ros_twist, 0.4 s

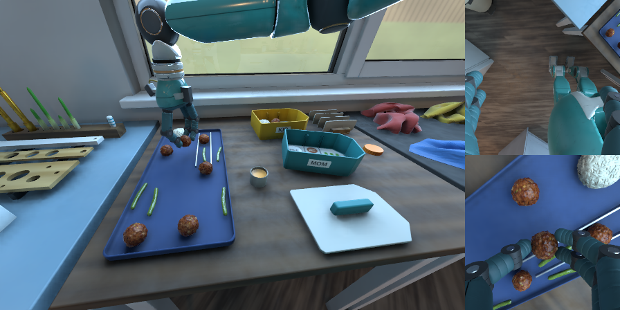R 516 -232 60, 0 0 -100, 36 -93 0, 24, tips 0 -20 145, 12 21 146, -12 21 147. L 299 239 424, 0 0 -100, 0 -100 0, 126, tips 0 75 145, 12 -74 147, -12 -74 147. Base. Head -46 36. Camera 169 -63 266, 57 -58 -58, -72 -70 0

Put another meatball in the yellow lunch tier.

right_twist: {linear: {x: -0.069, y: -0.183, z: 0.051}, angular: {x: 0.02, y: 0.00, z: -0.44}}
right_gripper: {position: 0.009}
right_thumb: {thumb_x: 0.000, thumb_y: 0.000, thumb_z: 0.000}
right_index: {index_x: 0.000, index_y: 0.000, index_z: 0.000}
right_middle: {middle_x: 0.000, middle_y: 0.000, middle_z: 0.000}
left_twist: {linear: {x: 0.000, y: 0.000, z: 0.000}, angular: {x: 0.00, y: 0.00, z: 0.00}}
left_gripper: {position: 0.126}
left_thumb: {thumb_x: 0.000, thumb_y: 0.000, thumb_z: 0.000}
left_index: {index_x: 0.000, index_y: 0.000, index_z: 0.000}
left_middle: {middle_x: 0.000, middle_y: 0.000, middle_z: 0.000}
cmd_vel: {linear: {x: 0.000, y: 0.000}, angular: {z: 0.000}}
head: {pan: 0.00, tilt: 0.00}
